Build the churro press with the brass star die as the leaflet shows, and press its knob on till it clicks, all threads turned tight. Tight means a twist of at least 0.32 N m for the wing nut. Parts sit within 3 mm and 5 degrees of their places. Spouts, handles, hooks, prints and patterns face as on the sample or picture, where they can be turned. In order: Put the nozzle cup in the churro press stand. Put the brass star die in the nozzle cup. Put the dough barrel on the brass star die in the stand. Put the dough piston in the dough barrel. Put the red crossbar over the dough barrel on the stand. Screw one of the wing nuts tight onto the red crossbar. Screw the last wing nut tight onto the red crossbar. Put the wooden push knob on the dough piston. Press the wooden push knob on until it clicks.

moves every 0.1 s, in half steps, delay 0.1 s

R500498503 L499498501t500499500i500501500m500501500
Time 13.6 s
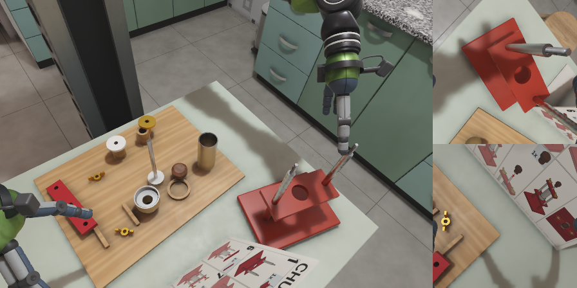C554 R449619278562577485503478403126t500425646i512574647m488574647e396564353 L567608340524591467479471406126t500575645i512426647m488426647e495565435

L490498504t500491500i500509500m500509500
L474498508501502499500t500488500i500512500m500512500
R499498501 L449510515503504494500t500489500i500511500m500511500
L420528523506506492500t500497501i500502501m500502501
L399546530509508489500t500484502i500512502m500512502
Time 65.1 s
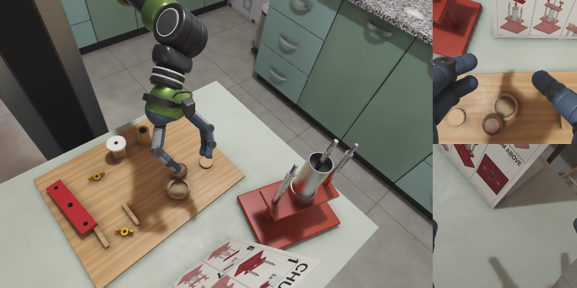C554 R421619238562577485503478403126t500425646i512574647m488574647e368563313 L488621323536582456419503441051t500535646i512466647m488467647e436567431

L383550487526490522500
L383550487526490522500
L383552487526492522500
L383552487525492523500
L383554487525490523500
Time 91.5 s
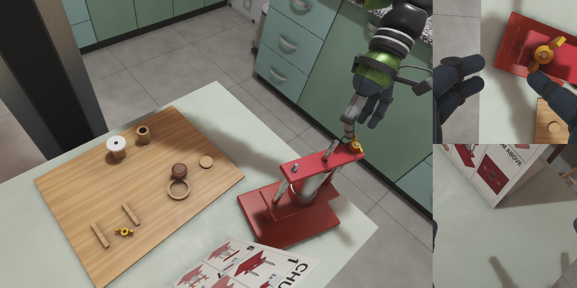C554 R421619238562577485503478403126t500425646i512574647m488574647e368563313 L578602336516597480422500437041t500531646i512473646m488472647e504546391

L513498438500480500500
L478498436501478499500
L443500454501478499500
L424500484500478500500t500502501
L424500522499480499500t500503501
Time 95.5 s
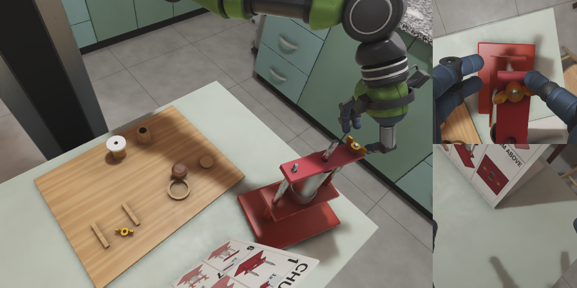C554 R422619238562577485503478403126t500425646i512574647m488574647e368563313 L573603327523597509536500407040t500528645i512472646m488472647e482559389

L428498526500480500500t500501500
L449498554500480500500
L490498565500480500500t500498499
L519496559500480500500
L524476538t500499500
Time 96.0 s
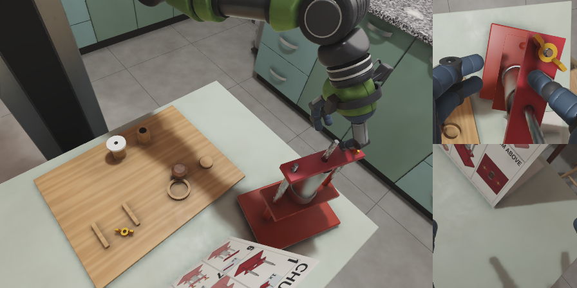C554 R421619238562577485503478403126t500425646i512574647m488574647e368563313 L562603334522597513550500413041t500530645i512472646m488472647e473563395

L517456509t500496500i500503500m500504500
L528460465500498500500t500497500i500502500m500503500
L546478432i500503500m500503500
L543496438t500498500m500502500
L525500465t500494499i500504499m500505499
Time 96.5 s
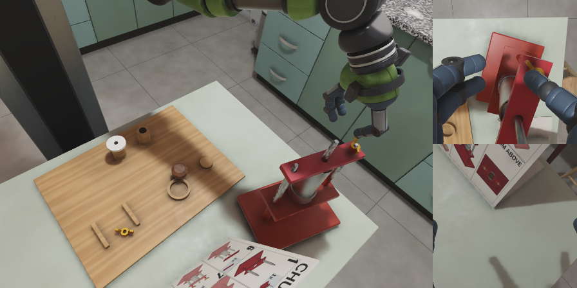C554 R421619238562577485503478403126t500425646i512574647m488574647e368563313 L570597330521597514554500416035t500527645i512475646m488475647e482558388

Lt500498500i500501500m500502500
Lt500501500m500499500
Li500499501
hold
hold
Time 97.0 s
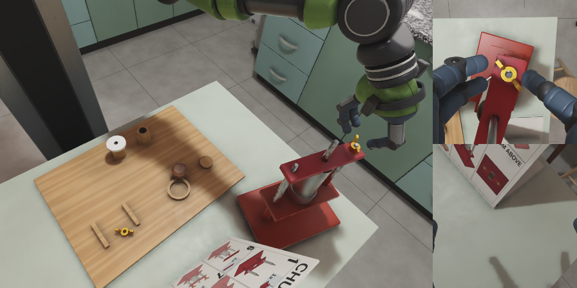C554 R421619238562577485503478403126t500425646i512574647m488574647e368564313 L572597328522597514554500416033t500525645i512476647m488476647e482558387

L500500500
hold
L501500501
hold
hold
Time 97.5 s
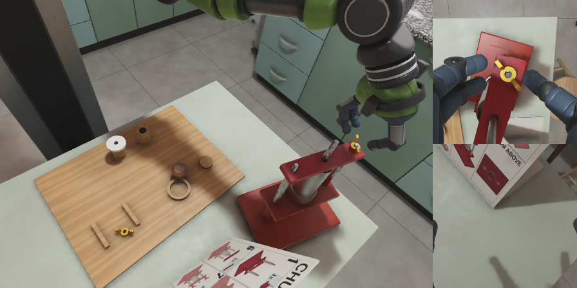C554 R421619238562577485503478403126t500425646i512574647m488574647e368564313 L572597327521597514554500416033t500526645i512476647m488475647e483558387

hold
hold
L499508501t500503500i500496500m500497500
L499516501
L498520504m500497500
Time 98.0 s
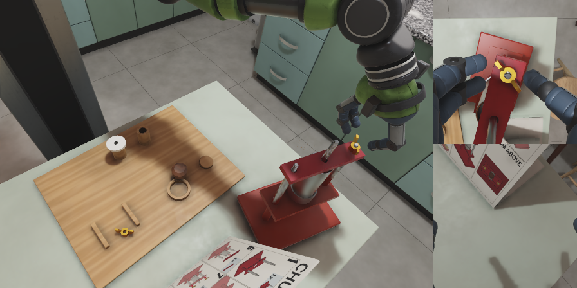C554 R421619238562577485503478403126t500425646i512574647m488574647e368563313 L572599327521597514554500416037t500528645i512473647m488474647e483558387

L500518503
L500514503
L496512501
L478508494
L459504489
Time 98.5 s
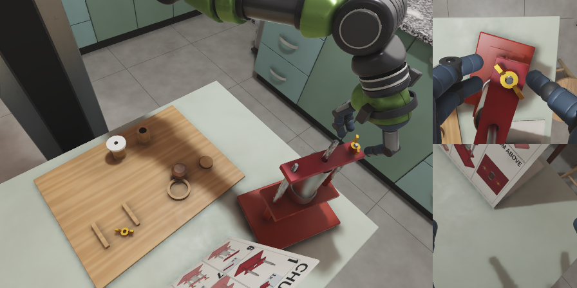C554 R421619238562577485503478403126t500425646i512574647m488574647e368563313 L571602327521597514554500416040t500529645i512472647m488472647e482558388

L446500498
L447498520
L459500544
L480500557
L508500558t500498500
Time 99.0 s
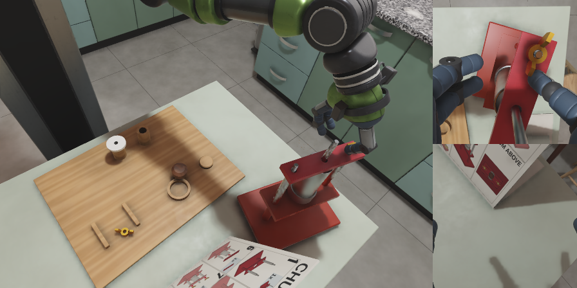C554 R421619237562577485503478402126t500425646i512574647m488574647e368564313 L562602331522597514554500416042t500531646i512472647m488472647e474563393

L534500551
L552498528t500497500
L559498505
L552498476
L537500457
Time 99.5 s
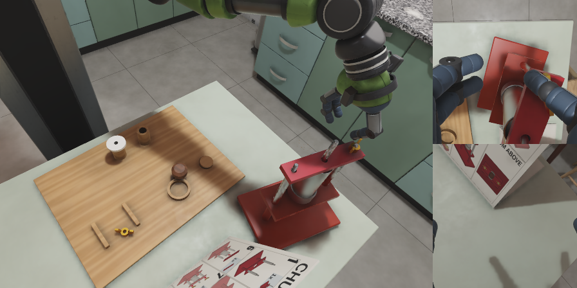C554 R421619238562577485503478403126t500425646i512574647m488574647e368563313 L571602336521597514554500416037t500526645i512472647m488472647e479561392

L509500445t500503501
L483500444t500504501
L459500459t500504501
L444498478t500504500
L439498508
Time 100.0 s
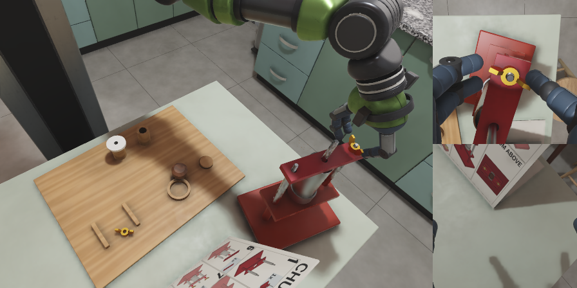C554 R422619238562577485503478403126t500425646i512574647m488574647e368564313 L568603326521597514554500416041t500530646i512472647m488472647e480559388

L448498532
L469500551
L494500561t500497500
L522500556t500496499
L544500544t500495499
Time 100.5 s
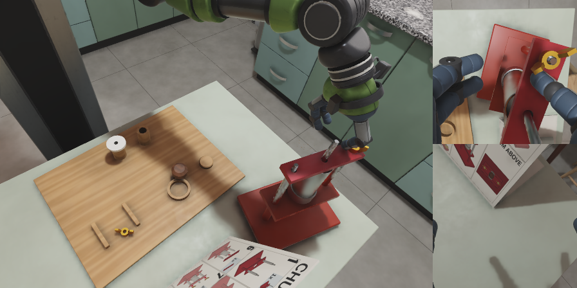C554 R421619238562577485503478402126t500425646i512574647m488574647e368564313 L563603335522597514554500416044t500532646i512472647m488472647e474563394

L556500516t500495499
L558498492
L545500466
L527500450
L497500445t500503501
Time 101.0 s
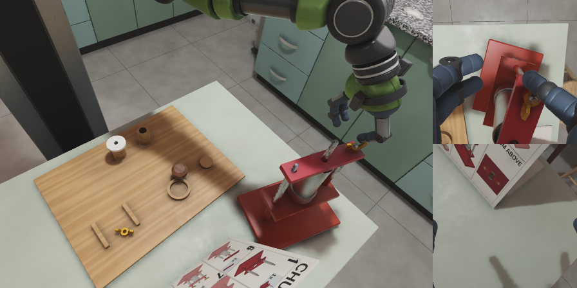C554 R421619238562577485503478403126t500425646i512574647m488574647e368563313 L573603333521597514554500416036t500525644i512472647m488472647e482559390

L476494451t500504501
L474474470t500505501
L486452488t500500501i500504500m500503500
L501458499t500496499i500503499
L513480505t500491498i500505499m500505499
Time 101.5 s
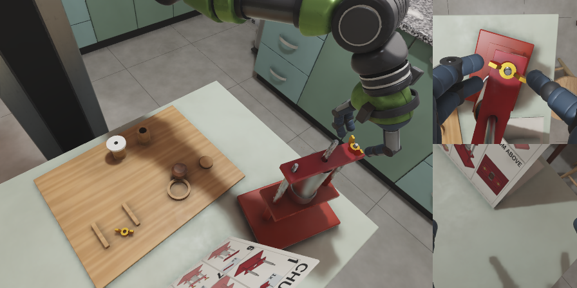C554 R421619238562577485503478403126t500425646i512574647m488574647e368564313 L571598326522597514554500416037t500527646i512474647m488474647e482558387

Lt500490497i500507498m500507498
L507502504t500499500i500501500m500501500
Lt500504502i500499501
hold
Lt500503501
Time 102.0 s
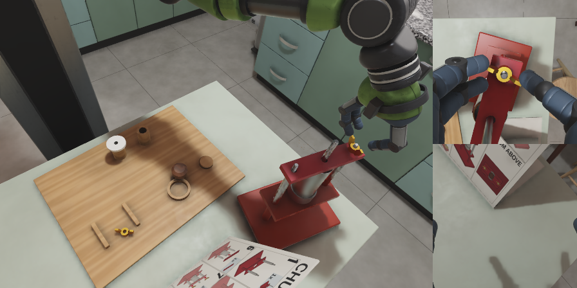C554 R421619238562577485503478403126t500425646i512574647m488574647e368563313 L573598327521597514554500416032t500525646i512476647m488476646e483557386

Li500499500
hold
L500506503500504500500t500495500i500505500m500504500
L501516501500510497500
L501526501500512497500t500495500i500505500m500505500
L500530503499510499500t500496500i500504500m500504500
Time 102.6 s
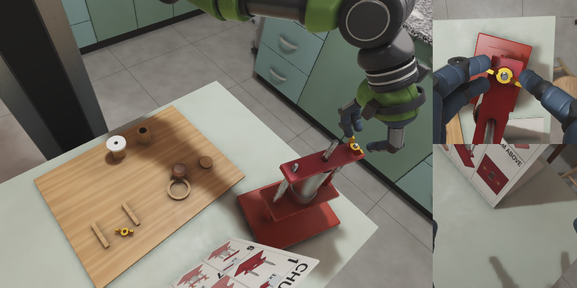C554 R421619238562577485503478403126t500425646i512574647m488574647e368564313 L573600326523596513550500414024t500521646i512480647m488480646e483558387

L498524504500510500500t500496499i500503499m500502500
L500514503500514500500t500498500i500502500m500502500
L499504501500522500500t500497499i500502499
L500500500500532500500t500501500i500499500m500499500
L499498501500538500500t500501500i500500501m500501500
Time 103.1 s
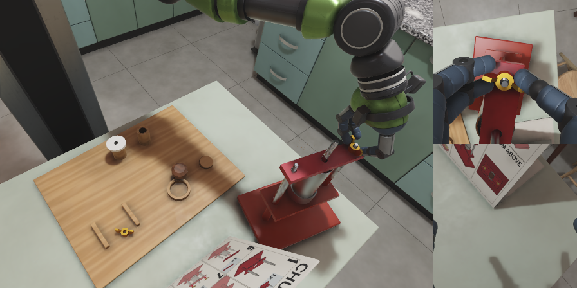C554 R421619238562577485503478403126t500425646i512574647m488574647e368563313 L573603327524596510538500408018t500517645i512483646m488482646e483558388

L499498501500542500500
L499498501500542500500i500501500
L499498501499544501500t500496499i500503498m500503499
L499498501499544501500t500492498i500505498m500505499
L499498501499544501500t500493498
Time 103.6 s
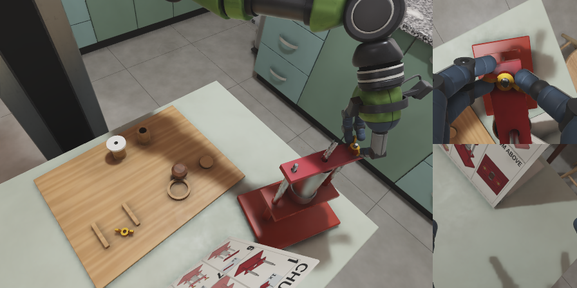C554 R421619238562577485503478403126t500425646i512574647m488574647e368564313 L573603326526597502507500400016t500517645i512485646m488483646e485558390

L499498501500544500500t500495499m500504499
L499498501499544499500t500499500i500501500
L499498501500542500500i500499500m500502499
L499498501500542500500t500501500i500498501
L497498500500544500500m500501500
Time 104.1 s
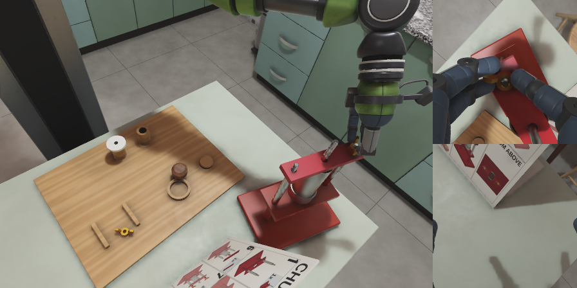C554 R421619238562577485503478403126t500425646i512574647m488574647e368563313 L573603326525596493475500403013t500514645i512487645m488483646e489556390

L499498501500544500500i500498501
L497498500500544500500t500502500
L496498501500544500500
L496498501500536500500i500499500
L496498501500524500500
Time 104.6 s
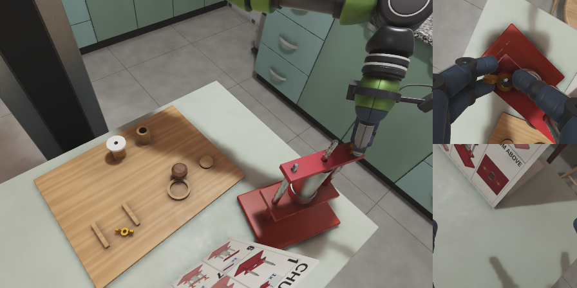C554 R422619238562577485503478403126t500425646i512574647m488574647e368564313 L573603326522596485446500416015t500516645i512485646m488484646e494553390

Li500499500
hold
hold
R493486501503512497500 L496498501500486500500
R486476500504524496500 L496496501500472500500
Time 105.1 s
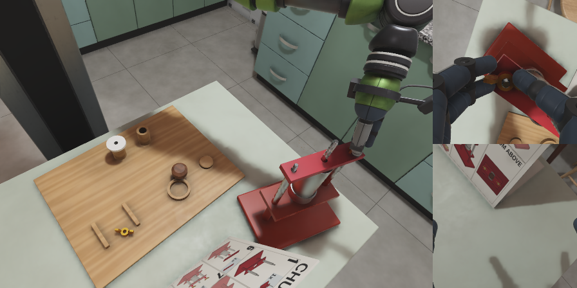C554 R421619238562577484502478402126t500425646i512574647m488574647e368564313 L573603326521597485444499417015t500516645i512484646m488484646e494552390

R477472499507534496500 L496482501500474500500m500499500
R472478499509540495500 L496460501t500501501
R469484496510544493500 L492430500500494500500
R466490496510544493500 L479412495t500504500i500497500m500497500
R466492496510544496500 L455410487501496501500t500503500
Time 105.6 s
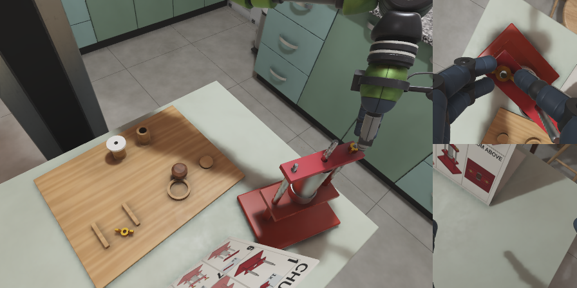C554 R416614237558576471472485405126t500425646i512574647m488574647e365566321 L572594325523597488455499411018t500518645i512484646m488483646e492554390

R465494495510544496500 L428424479503498503500
R465496495510544496500 L400454473503496506500
R465498495510544496500 L385484468503496506500
R465498495510544499500 L378514467503496506500
R466500496510546499500 L381532467503496506500
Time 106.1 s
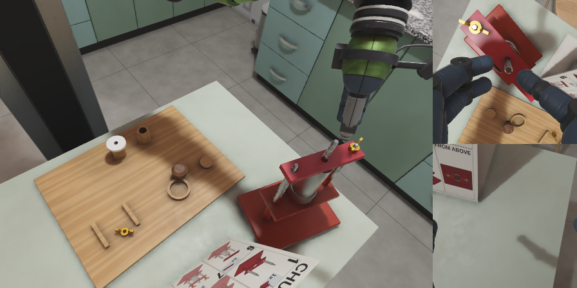C554 R408614235548578459442493419126t500425646i512574647m488574647e362568329 L551585319520597490457500410022t500520645i512481646m488481646e482559389

R465500495511546500500 L383546470503496506500
R466502496511544500500 L388554471501496507500
R466502493510538499500 L390564471501496507500
R468504495508532500500 L395568470501496507500
R475502496504520499500 L396574471503496506500
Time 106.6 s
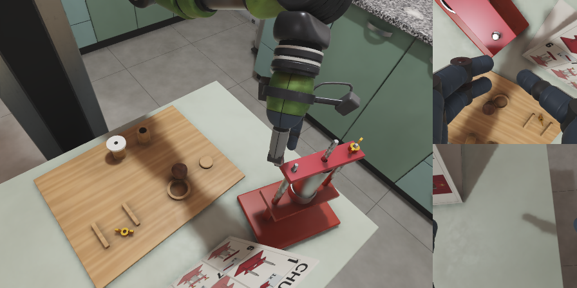C554 R400614233534581453420500440126t500425646i512574647m488574647e361569335 L527597312516598493460500408022t500520645i512481646m488481646e467565393

R486500500501510501500 L400576473503496506500
L402580474501496507500
L405582475501494507500
L406586476501494507500
L409588476503496506500
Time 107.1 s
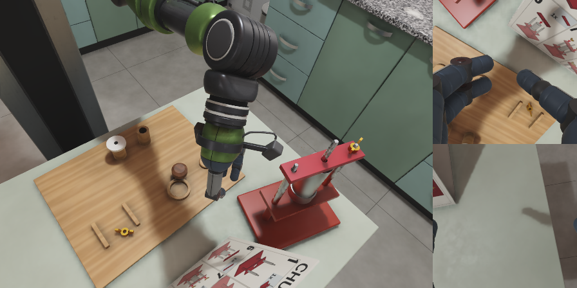C554 R398615233531582452417499444126t500425646i512574647m488574647e361569336 L505615306511599496464500407022t500520645i512481646m488481646e458567397

L410590478501496507500
L414592476500496506500
L420592479500496506500
L427590481
L444574487500498503500
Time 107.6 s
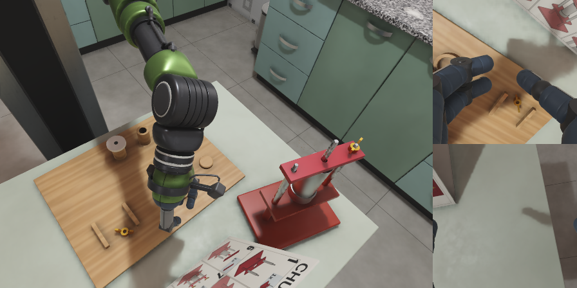C554 R398615233532582452417499444126t500425646i512574647m488574647e361569336 L486635301507600497467500406022t500520645i512481646m488481646e454568397

L461556493
L479530498
hold
hold
hold
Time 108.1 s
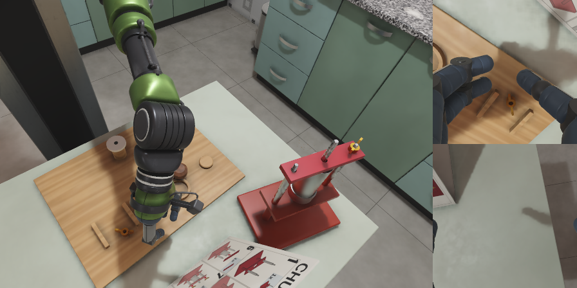C554 R399615233532582452417499444126t500425646i512574647m488574647e361569336 L481643299507600497467500406022t500520645i512481646m488481646e453567396

hold
hold
R500498503
R501496504
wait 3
B500500501
B497496511
B493489529
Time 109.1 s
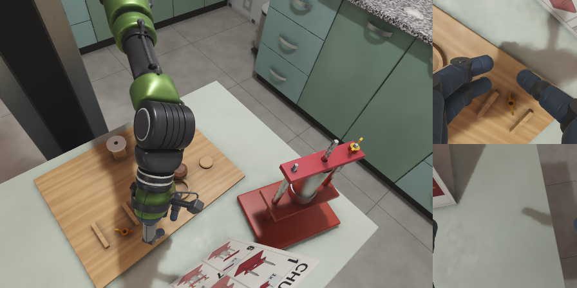C554 R399614233532582452417499444126t500425646i512574647m488574647e361569336 L481643300507600497468500405022t500520645i512481646m488481646e453567397

R497498503 L500498503 B488483546
B487480553
B487481550
B491486536
B495494517
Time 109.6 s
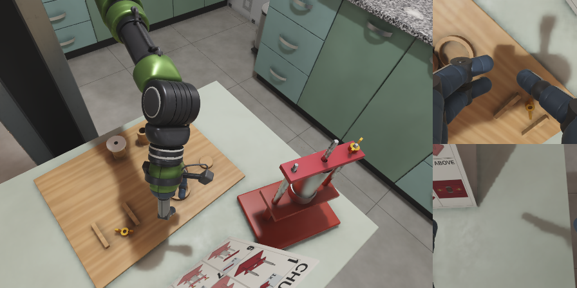C554 R414614235539582458427499431126t500425646i512574647m488574647e361569330 L485643314507600498483500401022t500520645i512481646m488481646e441567406

hold
hold
hold
hold
hold
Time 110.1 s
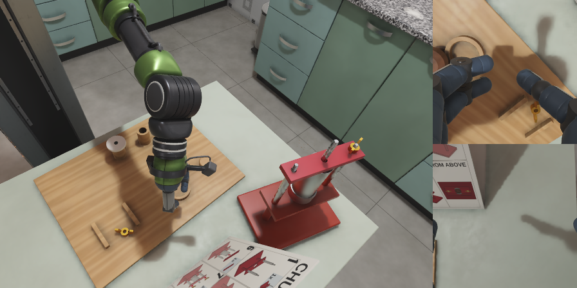C554 R417615235539582459429499430126t500425646i512574647m488574647e361569330 L487643316507600499485500401022t500520645i512481646m488481646e441567406

hold
hold
hold
hold
hold
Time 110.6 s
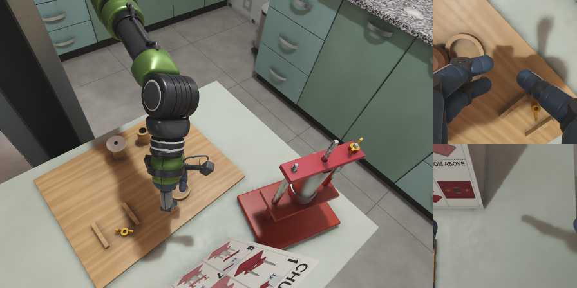C554 R416614235540582459428499430126t500425646i512574647m488574647e361569330 L486643316507600499485500401022t500520645i512481646m488481646e441567406

hold
L486494497
L471494488501498502500
L446502475499496503500
L427516464500494504500
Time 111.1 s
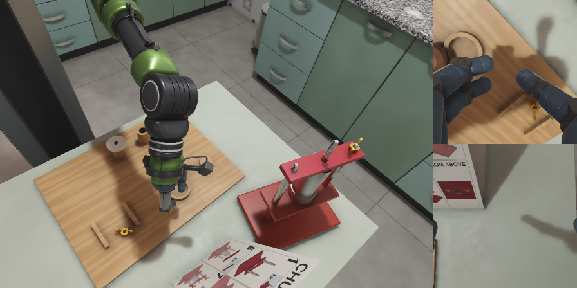C554 R416614235540582459428499430126t500425646i512574647m488574647e361569330 L483642314507600499485500401022t500520645i512481646m488481646e440567406

L411530458500492507500
L406538454500490507500
L408544457500490507500
L416546462500492507500
L437544472499494506500
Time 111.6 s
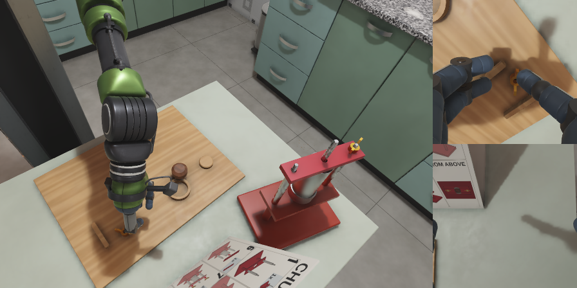C554 R416614235540582459428499430126t500425646i512574647m488574647e361569330 L464650305502600500492500400022t500520645i512481646m488481646e438566399

L461538485
L482522495
L493510500
hold
hold
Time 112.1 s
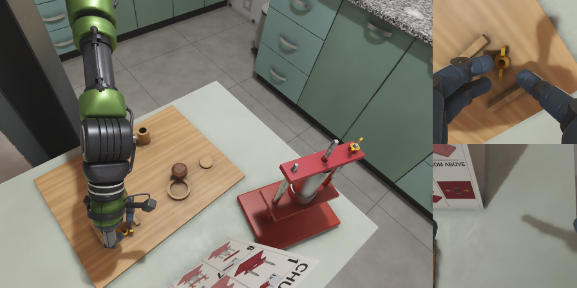C554 R416614235540582459428499430126t500425646i512574647m488574647e361569330 L457656301500600500494500400022t500520645i512481646m488481646e438565396

hold
L500502514514500500500t500503500i500497500m500497500
L500506529526500500500
L500514533535500499500m500498500
L501524531534500497500
